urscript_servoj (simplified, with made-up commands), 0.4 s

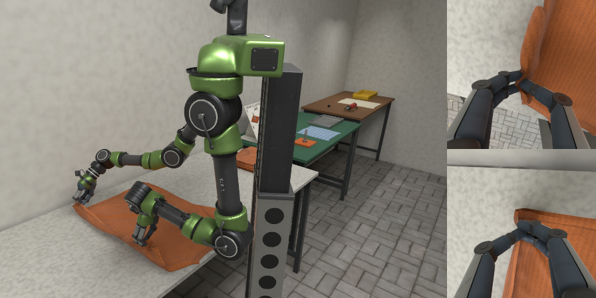R joints 10 25 60 50 -61 81, 720 -252 873, 39 0 -92, -38 -91 -16, 0, tips 0 -1 140, 12 2 142, -12 7 144. L joints -24 -17 121 35 -96 88, 340 54 905, 19 1 -98, -46 -88 -10, 0, tips 0 5 140, 12 -7 144, -12 -8 143. Torso joints 715. Base. Camera 36 1041 1670, 2 -93 -36, -100 -4 3
right: servoj([0.1789, 0.4372, 1.0538, 0.8720, -1.0668, 1.4055])
right: rq_move(255)
right: set_thumb([0.000, -0.001, 0.140])
right: set_index([0.012, 0.002, 0.142])
right: set_middle([-0.012, 0.007, 0.144])
left: servoj([-0.4120, -0.2931, 2.1074, 0.6076, -1.6813, 1.5445])
left: rq_move(255)
left: set_thumb([0.000, 0.005, 0.140])
left: set_index([0.012, -0.007, 0.144])
left: set_middle([-0.012, -0.008, 0.143])
set_torso([0.715])
set_base([0.000, 0.000, 0.0000])

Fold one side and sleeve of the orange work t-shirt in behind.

right: servoj([0.2046, 0.4214, 1.0864, 0.8928, -1.0967, 1.3986])
right: set_thumb([0.000, 0.019, 0.127])
right: set_index([0.012, -0.013, 0.134])
right: set_middle([-0.012, -0.013, 0.134])
left: servoj([-0.4996, -0.3086, 2.1472, 0.5683, -1.6371, 1.6210])
left: set_thumb([0.000, -0.015, 0.128])
left: set_index([0.012, 0.011, 0.135])
left: set_middle([-0.012, 0.009, 0.135])
set_base([0.000, 0.000, 0.0003])
